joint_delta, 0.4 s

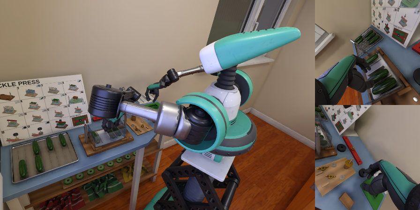R joints 98 61 -101 129 -128 65 -113, 449 -138 153, 0 0 -100, 98 18 0, 18, tips 15 30 125, 24 63 125, 6 63 126, -10 40 66, -21 39 60. L joints 102 33 -116 106 68 -98 146, 467 175 90, 1 -1 -100, -32 -95 0, 30, tips 15 -24 124, 24 -69 125, 6 -69 125, -10 -40 66, -22 -40 58. Torso joints 287. Base. Camera -96 680 718, 44 -73 -52, -80 -59 15

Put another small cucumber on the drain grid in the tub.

R494496496496493497503501t500499500m500501500r500500500l500500500 L559597512568512471448508t500503500i500496500m500497500r500500500l501501502 T504 B500500500
